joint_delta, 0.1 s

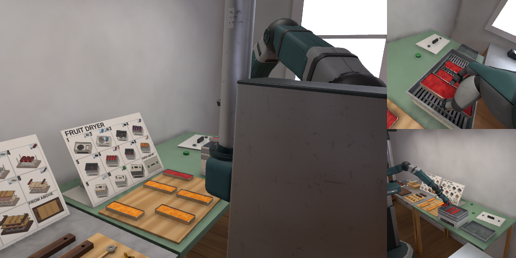R joints -50 61 71 14 41, 494 575 181, -26 30 -92, 94 31 -16, 26, tips 15 18 124, 16 74 125, 6 45 63. Torso joints 832. Base. Camera -504 -123 548, 72 64 -26, 67 -74 2

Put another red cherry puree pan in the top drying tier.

R500521494482501485t502518497i502483496m500500500
